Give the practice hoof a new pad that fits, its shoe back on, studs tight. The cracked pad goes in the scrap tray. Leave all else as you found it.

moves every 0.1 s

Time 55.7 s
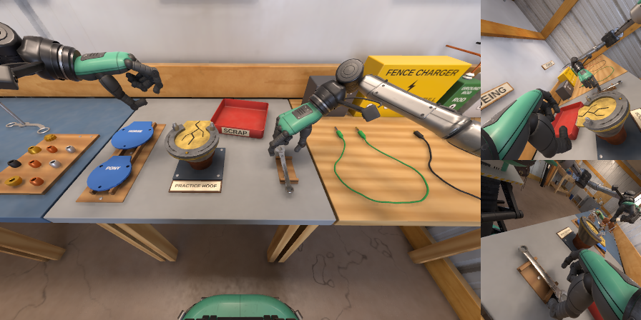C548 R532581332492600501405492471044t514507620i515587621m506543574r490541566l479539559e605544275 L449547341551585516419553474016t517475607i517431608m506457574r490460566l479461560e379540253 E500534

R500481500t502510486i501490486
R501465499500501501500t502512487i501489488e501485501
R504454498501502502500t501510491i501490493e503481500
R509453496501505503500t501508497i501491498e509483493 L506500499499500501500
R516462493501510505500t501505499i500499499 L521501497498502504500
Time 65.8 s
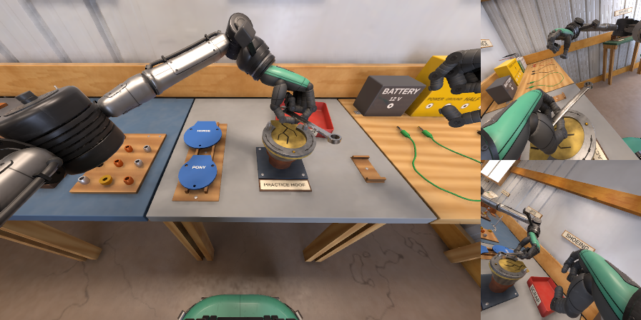C548 R579533313460576551454435560016t517525606i517569608m506543575r490541566l479539559e623529194 L533555326517589457402519500000t518460606i519450607m507455563r490457556l478458550e440535294 E500534

hold
R491504509499495499500e507506517 L489500506500495500500
R483509519499489498500e512507537 L478501514500490500500
R475512529498485497500e514505553 L468503522500486500500
R471515533498483496500 L463504525499484500500
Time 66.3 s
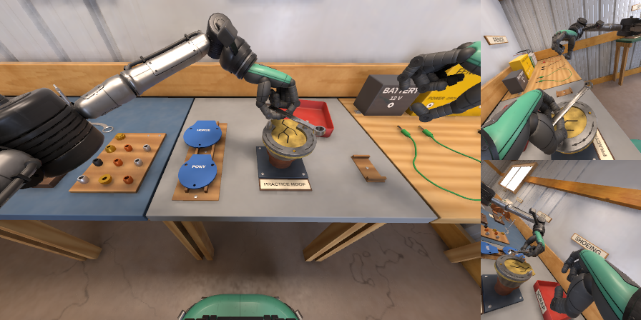C548 R572537321455578543443438553016t517525606i517569608m506543575r490541566l479539559e627530206 L524556332523589460403518486000t518460606i519450607m507455563r490457556l478458550e432536293 E500534

R469515534498482496500 L460502525499482500500
R469516533498481496500 L460503524499482500500
R469515533498481496500 L461503524500482500500e467499488
R469515533498482497500 L462503524500482500500
R472513530498484497500 L466502522500484500500
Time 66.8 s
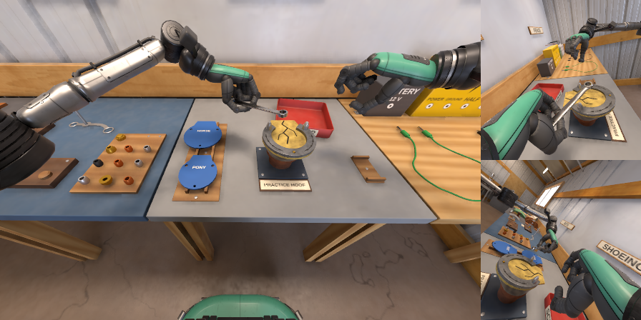C548 R556545337449583523424444533016t517525606i517569608m506543575r490541566l479539559e627533240 L505558346535588468412518455000t518460606i519450607m507455563r490457556l478458550e415537288 E500534

R477511524498487497500 L472502517500488500500
R487505514500493498500 L484500509500493500500
hold
R501499499 L501499499
hold
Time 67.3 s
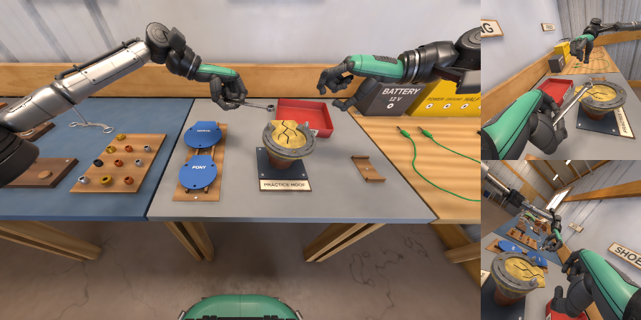C548 R551547342449584518420446526016t517525606i517569608m506543575r490541566l479539559e622535253 L499558349537588471417518448000t518460606i519450607m507455563r490457556l478458550e410537286 E500534

hold
hold
hold
L500500500
hold
hold
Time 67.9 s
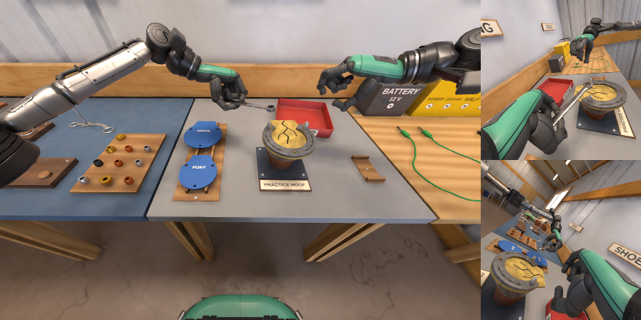C548 R551548342449584518420446527016t517525606i517569608m506543575r490541566l479539559e622535252 L499558349537588471417518448000t518460606i519450607m507455563r490457556l478458550e411537286 E500534

hold
L498503496502496504500
L496506493504492507500
L495508491504491508500
L496510492504492508500
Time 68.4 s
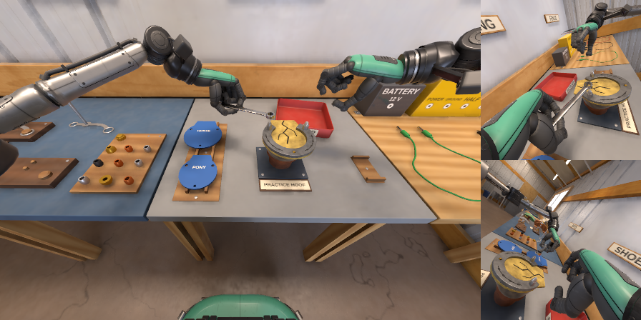C548 R551547342449584518420446527016t517525606i517569608m506543575r490541566l479539559e622535252 L497562347532593479421514441000t518460606i519450607m507455563r490457556l478458550e406535283 E500534

L498512496504495507500
L500511499503499506500
L500508502498501506500e507494504
L500503503494503505500
L502500502498504501500
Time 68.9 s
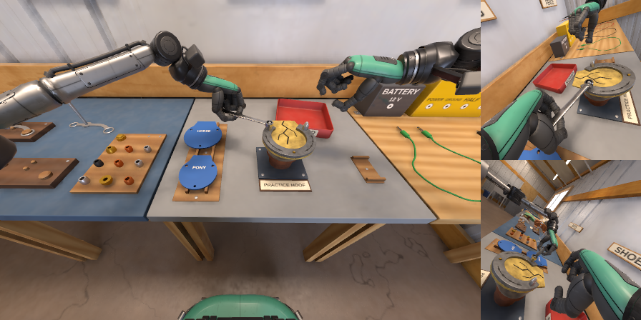C548 R551548342449584518420446527016t517525606i517569608m506543575r490541566l479539559e622535252 L497566347523595479420506440000t518459606i519450607m507455563r490457556l478458550e407533284 E500534

L504499501506504497500
L502499502510504495500
L499499504510504495500
L501500503502503498500
L504500501495503503500
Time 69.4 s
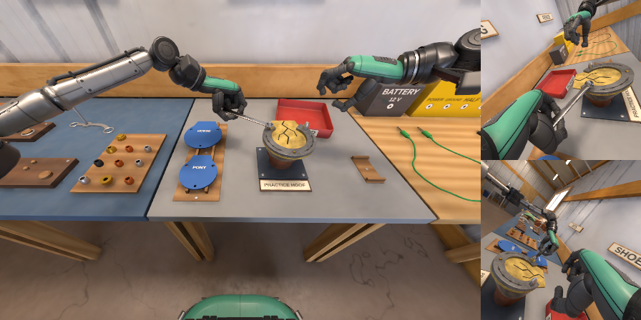C548 R551548342449584518420446527016t517525606i517569608m506543575r490541566l479539559e622535252 L498566349527595487417516446000t518459606i519450607m507455563r490457556l478458550e406536283 E500534

L503501502490503506500
L500500504491503506500
L501499503498504501500
L503499501505503497500
L499501497508498495500
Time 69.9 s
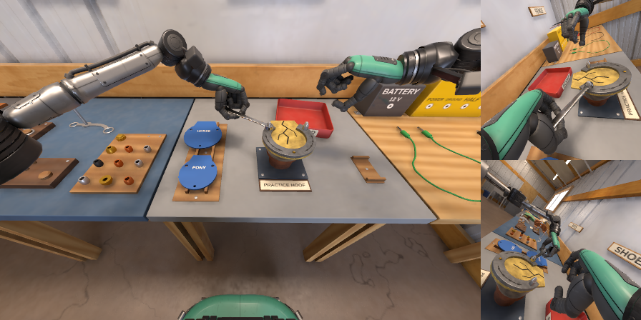C548 R551548342449584518420446527016t517525606i517569608m506543575r490541566l479539559e622535252 L499566350522595480414510451000t518459606i519450607m507455563r490457556l478458550e412535286 E500534

L495501495506493496500
L495502494500493500500
L498502495494495503500e499492500
L502501499496500502500
L502500503501503500500
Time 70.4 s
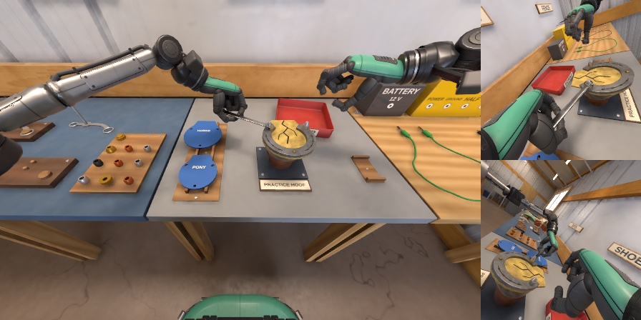C548 R551548342449584518420446527016t517525606i517569608m506543575r490541566l479539559e622535252 L498567348524595481417510445000t518459606i519450607m507455563r490457556l478458550e408534284 E500534

L501499503502503499500
hold
hold
hold
L498502492499497493500
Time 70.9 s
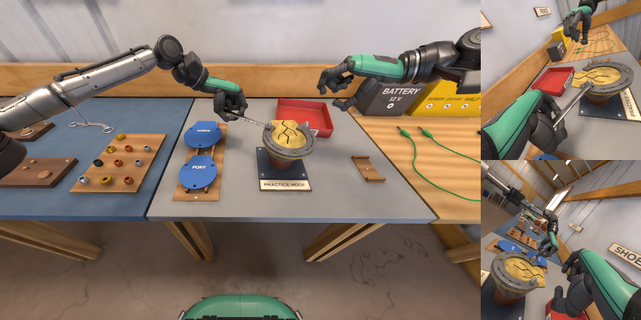C548 R551547342449584518420446527016t517525606i517569608m506543575r490541566l479539559e622535252 L498567349525595482416511446000t518459606i519450607m507455563r490457556l478458550e409535284 E500534

L496503485498492487500
L494503481499487489500
L494500482500483495500
L496499482500481499500
L498499482500481500500
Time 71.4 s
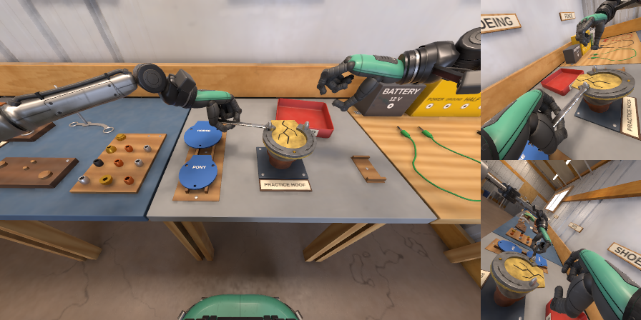C548 R551547342449584518420446527016t517525606i517569608m506543575r490541566l479539559e622535252 L496568340540591490436520426000t518459606i519450607m507455563r490457556l478458550e395536275 E500534

L499499482499481500500e484484485
L499500482499481500500
L500499482499481500500
L502500482499480500500t502484489i503514489m500500499r500499499l500499500
L503499482500480500500t501489493i502509493m500499497r500499498l500499498
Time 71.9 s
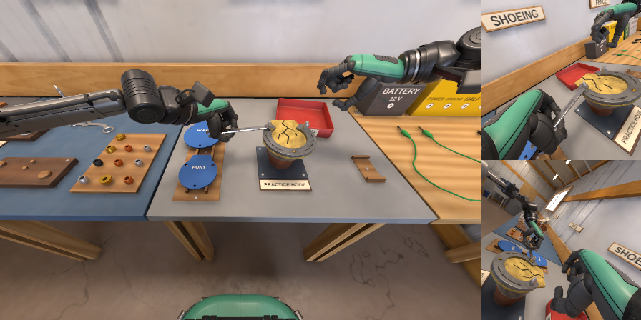C548 R551547342449584518420446527016t517525606i517569608m506543575r490541566l479539559e622535252 L496568333541591502461520410000t518460606i519450607m507455562r490457555l478458550e390531269 E500534

L504499483500480500500t501494496i502505496
L505499484500480500500t500499498i500500499m500499498r499499498l500499498
L507500484499481500500t500500499i499499500m500501502r500500501l500501502e512497512
L508500484499481500500t501494496i499505497m500502505r500501504l501502504e517495516
L509499484500480500500t502486491i502513491
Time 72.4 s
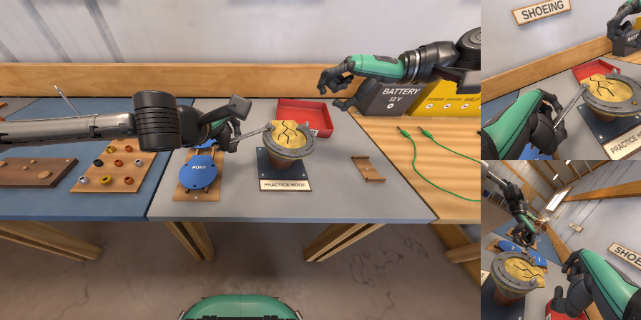C548 R551547342449584518420446527016t517525606i517569608m506543575r490541566l479539559e622535252 L499568324538591517498520402000t518459605i523450607m507456563r490457556l478459551e394531273 E500534

L509500485500480500500t503483489i502515488m500500502r500501502l501500501
L510499486499481500500i501515489r500500499
L511500487499481501500i503516488m500499499
L513500487499480501500
L514499488500480501500t504483490i503515489e543496523
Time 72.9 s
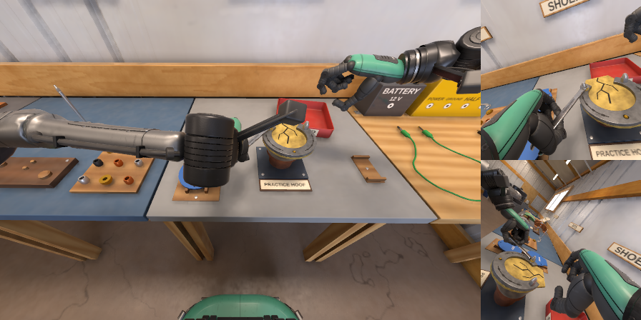C548 R551547342449584518420446527016t517525606i517569608m506543575r490541566l479539559e622535252 L504568317530591529532519407000t516459605i520450607m507455563r490457557l478458551e410530285 E500534

L514499489500481500500e544495519
L514499491499481500500l500500499e546491515
L515500491499480500500i503516488e546489513
L516500492499480501500e547485509
L516500493500482501500i503515488e544477504
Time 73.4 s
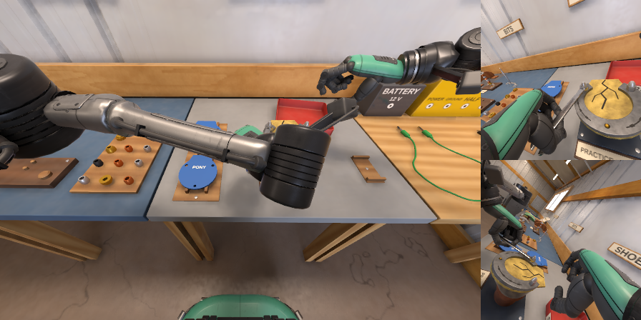C548 R551548342449584518420446527016t517525606i517569608m506543575r490541566l479539559e622535252 L511568313519591536559519421000t516458606i520450608m507455563r490457556l478458551e433526293 E500534

L510498496500489500500t504484490i503515489e528479500
L503499498e511490499
L499500500499499500500
Lt503489493i502511492
Lt503493496i502507495m500500499
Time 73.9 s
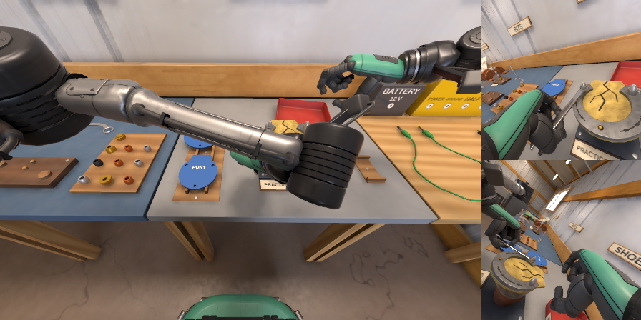C548 R551547342449584518420446527016t517525606i517569608m506543575r490541566l479539559e622535252 L513568313515591538567519428000t516458606i520450608m507455563r490457556l478458551e440520293 E500534

hold
hold
L500499499
hold
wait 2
L498500500504502499500e497492498
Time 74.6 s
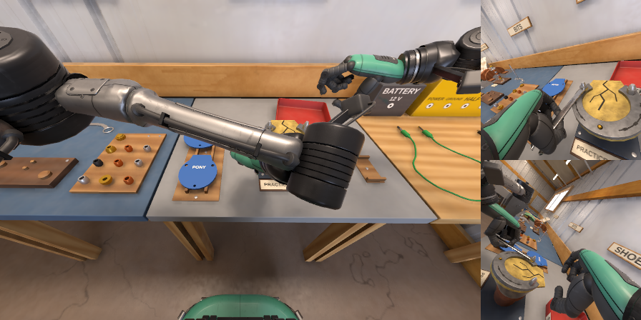C548 R551547342449584518420446527016t517525606i517569608m506543575r490541566l479539559e622535252 L513568312515591538567519428000t516459606i519450608m507455562r490457556l478458551e440520293 E500534

L495500501508503498500e494484496
L494498501509504498500e492485496
L494498501508505499500e491491497
L495498501508505504500e498493498
L496497501509504508500t503492495i502508494e507492498
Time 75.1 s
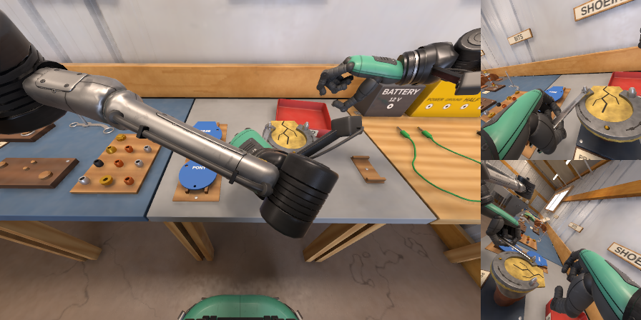C548 R551548342449584518420446527016t517525606i517569608m506543575r490541566l479539559e622535252 L511568314519585549561529426000t516459606i519450608m507455562r490457556l478458551e437515291 E500534

L500497500505500502500t503490494i502510493e505498500
L504498498500496491500t504488493i503511492
L505498498497494484500t504486491i503513490
L504497498498496485500t504485490i503514489
L500498499501500496500t504483489i504516488e497497499
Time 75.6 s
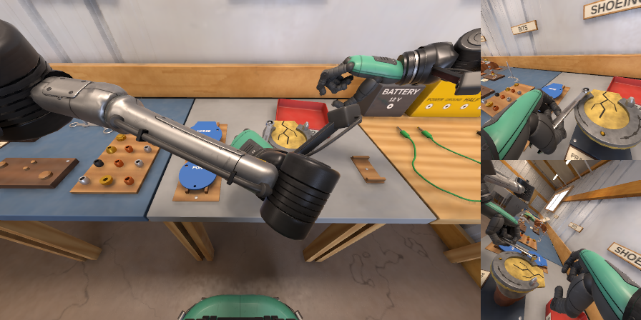C548 R551548342449584518420446527016t517525606i517569608m506543575r490541566l479539559e622535252 L512566313528581551568521430000t516459606i519450608m507454562r490457556l478458551e436518292 E500534

L497498501504504507500t504485490i503514489e501490498
L498497500505503510500t503488493i502511492
L499497499504500507500t504486491i503513490
L500498500503499503500t504485490i503514489m500500501
Lt504484489i503515488
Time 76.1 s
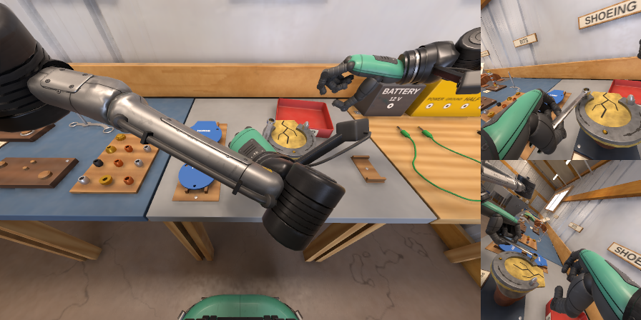C548 R551547342449584518420446527016t517525606i517569608m506543575r490541566l479539559e622535252 L511565314520581556563533430000t516459606i519450608m507455562r490457556l478458551e439514291 E500534

hold
L500499499
L500498499499500500500l500500501
L498491500495501500500
L496485502491503499500e482487494
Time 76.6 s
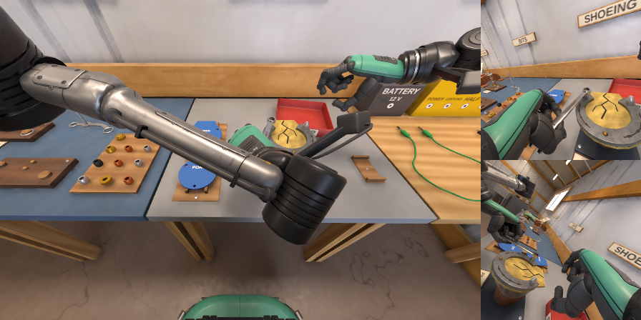C548 R551548342449584518420446527016t517525606i517569608m506543575r490541566l479539559e622535252 L511563314520583552563530428000t516459606i520450608m507454563r490457556l478458551e438514291 E500534

L491484504490508499500e468486491
L488488506492513499500e459491489
L485492508495517500500e453499487
L485495509498519500500e452502484
L486498509499520500500e453506482
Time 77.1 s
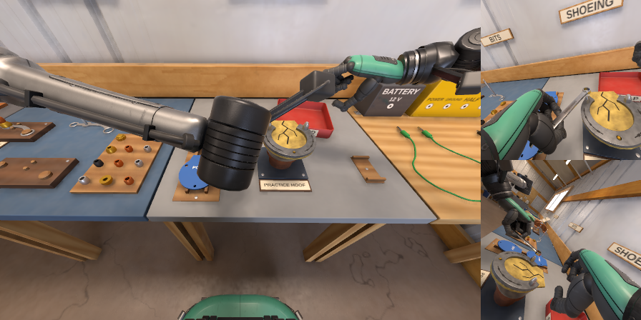C548 R551548342449584518420446527016t517525606i517569608m506543575r490541566l479539559e622535252 L505560317532588536542522412000t516459606i520450608m507454563r490457556l478458551e418511285 E500534

L487499510500520500500e456508480
L488499512500519499500e459511478
L489498513500519499500e461511477
L489499513500519500500
L490500513500519500500
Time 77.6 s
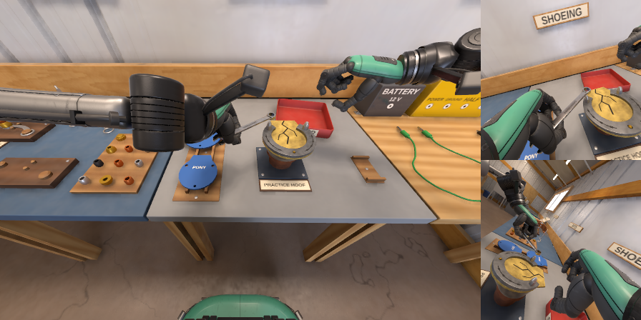C548 R551548342449584518420446527016t517525606i517569608m506543575r490541566l479539559e622535252 L500559323542588523509521403000t516459606i520450608m507454563r490457556l478458551e398516274 E500534

L491500514500519500500
L492499515500520499500
L493499516501520499500
L494499516501519500500e492500491
L496499516500519500500
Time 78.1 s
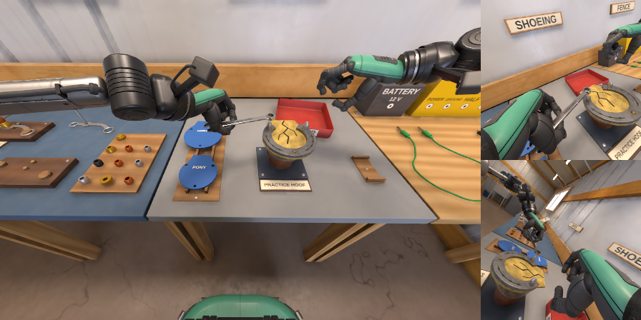C548 R551547342449584518420446527016t517525606i517569608m506543575r490541566l479539559e622535252 L496559330547588507476521405000t516459606i520450608m507454563r490457556l478458551e390519267 E500534

L497498516500519500500
L498499517500519499500
L499500517501519500500
L500499518501519500500
L501499517501520500500
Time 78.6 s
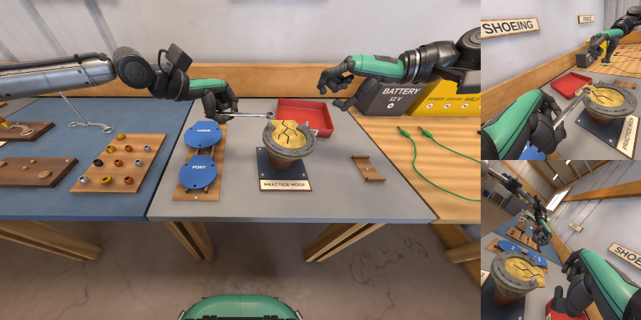C548 R551547342449584518420446527016t517525606i517569608m506543575r490541566l479539559e622535252 L496559339547588491446521419000t516459606i520450608m507454563r490457556l478458551e392522270 E500534

L503499516500520500500
L504500516500520500500
L505499516501519500500
L506500516501519500500e527511522
L507499515501519500500e531507522
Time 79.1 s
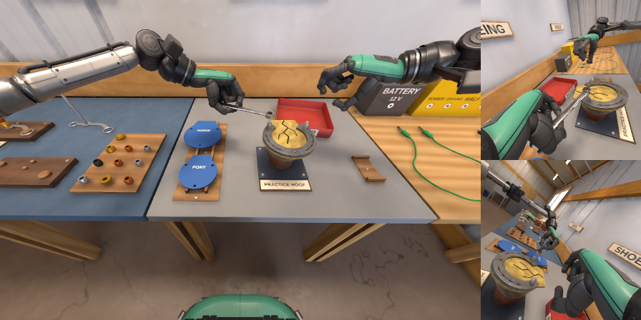C548 R551547342449584518420446527016t517525606i517569608m506543575r490541566l479539559e622535252 L498559346541588476421521442000t516459606i520450608m507454563r490457556l478458551e402530280 E500534

L508500514500520500500e536506522
L509499514500520500500
L510500513501519500500
L510499512501516500500
L508500509500513500500
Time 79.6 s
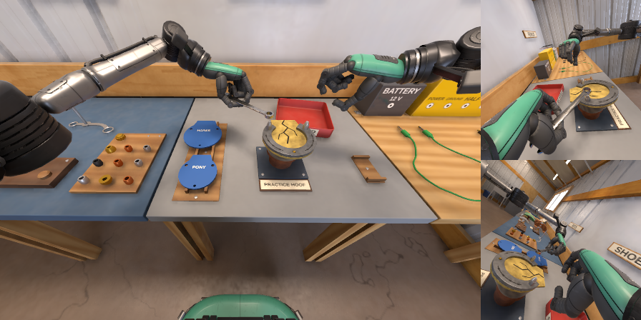C548 R551547342449584518420446527016t517525606i517569608m506543575r490541566l479539559e622535252 L503559352531588464407521471000t516459606i520450608m507454563r490457556l478458551e423532291 E500534

L504500505500508500500
hold
hold
L499499500
L500500500
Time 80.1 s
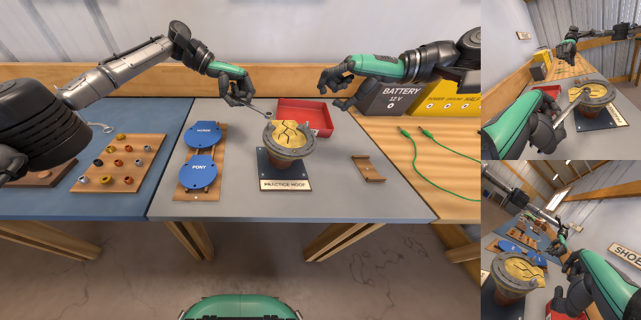C548 R551547342449584518420446527016t517525606i517569608m506543575r490541566l479539559e622535252 L503559353530588462406521475000t516459606i520450608m507454563r490457556l478458551e431532293 E500534

L501505499500497501500
L502510497500496502500
L500511497501497503500
L500509498503499503500
L500508500505499503500
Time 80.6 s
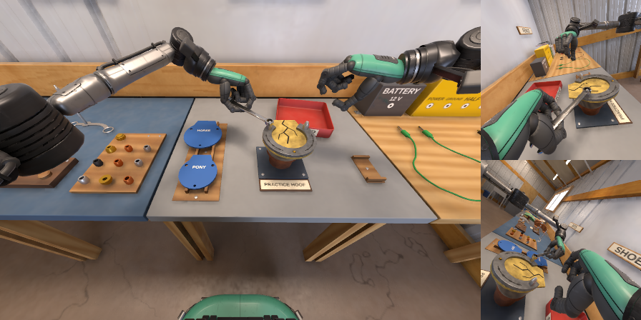C548 R551547342449584518420446527016t517525606i517569608m506543575r490541566l479539559e622535252 L504564353528590466406518472000t516459606i520450608m507454563r490457556l478458551e427533292 E500534

L501509500505500503500
L500506501502501507500
L500503502499502510500l501500500
L504499501502503505500
L506499500506505497500e501498500
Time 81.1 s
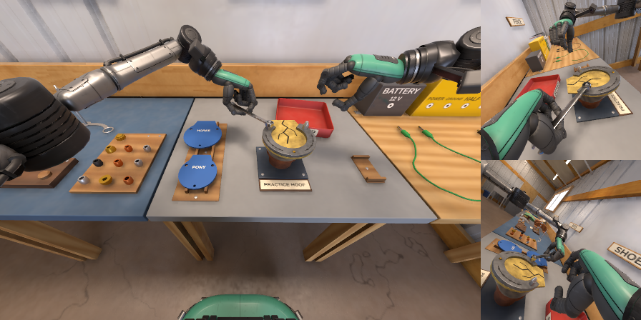C548 R551547342449584518420446527016t517525606i517569608m506543575r490541566l479539559e622535252 L504566353518593470404511476000t516459606i520450608m507454563r490457556l478458551e430532292 E500534

L503498502509506492500
L500498504508505493500t503487492i502512491
L501500502502504498500t503492495i502508494m500500499r500499499l500500499
L504501500495503504500t502493496i501507495
L504501501492502508500
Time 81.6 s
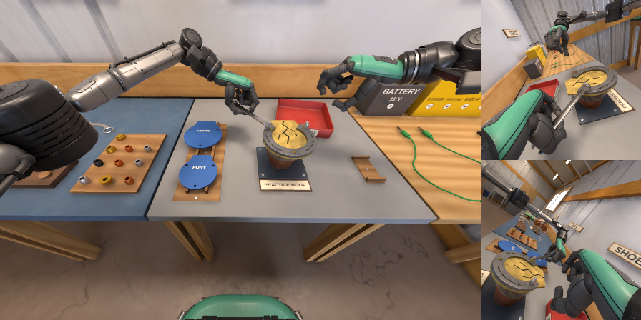C548 R551548342449584518420446527016t517525606i517569608m506543575r490541566l479539559e622535252 L506566354520594471403515484000t516459606i520450608m507454562r490456556l478458550e432532293 E500534

L502501503493502508500
L502499502499503503500t502492496m500500501
L503499499504503496500
L498500498506499493500
L493501497505494495500
